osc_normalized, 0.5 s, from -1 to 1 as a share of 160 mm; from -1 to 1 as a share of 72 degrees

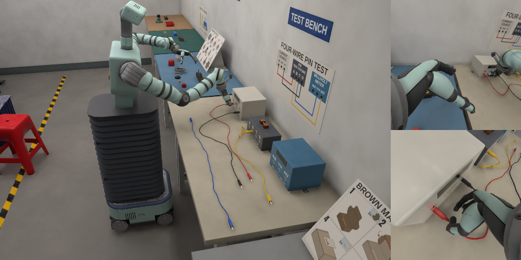R 616 -61 873, 24 41 -88, 11 -91 -40, 9, tips 13 23 90, 16 51 92, 6 38 52. L 421 248 1054, 12 -78 -61, -99 -15 0, 81, tips 13 10 103, 18 -89 104, 3 -90 105. Base. Camera 109 -1675 1709, 15 84 -52, 98 -19 -1

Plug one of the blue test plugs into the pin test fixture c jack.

[-0.406, -0.183, 0.063, -0.047, -0.054, 0.269, 0.57, 0.003, -0.004, 0.005, -0.006, 0.019, -0.001, 0.000, -0.002, 0.037, -0.002, -0.001, 0.001, 0.000, 0.000, 0.000, -1.00, 0.000, 0.000, 0.000, 0.000, 0.000, 0.000, 0.000, 0.000, 0.000, 0.000, 0.000, 0.000]
